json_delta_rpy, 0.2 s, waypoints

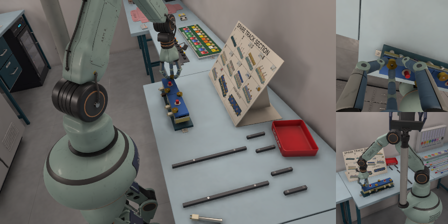R 321 360 92, 1 0 -100, -21 -98 0, 20, tips 0 -18 147, 15 10 147, -17 9 147. Base. Camera 179 -619 677, 7 77 -63, 97 -20 -13

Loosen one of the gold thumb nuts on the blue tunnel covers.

{"arm": {"position": {"x": -0.1, "y": 0.0, "z": 0.1}, "rotation": {"roll": 0.0, "pitch": 0.0, "yaw": 25.0}, "grip": 0.03, "thumb": {"thumb_x": 0.0, "thumb_y": 13.8, "thumb_z": -6.1}, "index": {"index_x": -12.5, "index_y": -9.3, "index_z": -7.6}, "middle": {"middle_x": 17.3, "middle_y": -9.3, "middle_z": -7.9}}, "base": {"forward": -0.2, "left": 0.0, "turn_left": 0.0}}
